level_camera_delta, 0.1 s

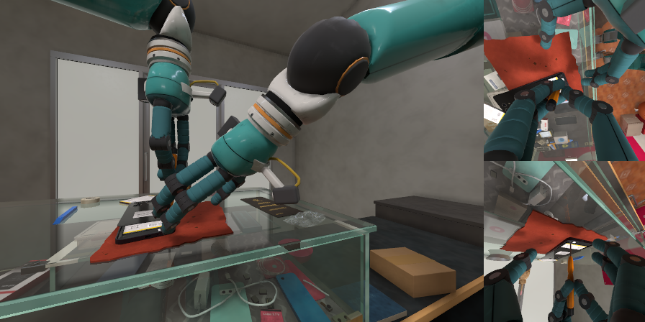R -67 66 240, -64 69 34, -47 0 -88, 85, tips 0 -51 145, 12 51 147, -12 51 147. L -108 14 242, -1 100 2, 13 2 -99, 0, tips 0 3 145, 12 -7 147, -12 -4 146. Base. Head -22 0. Camera 113, 0 0 100, 100 0 0

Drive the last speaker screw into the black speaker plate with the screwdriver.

R500500500500500500499t500499500i500500500m500500500 L495501499499553500500t500498499i500503498m500499501
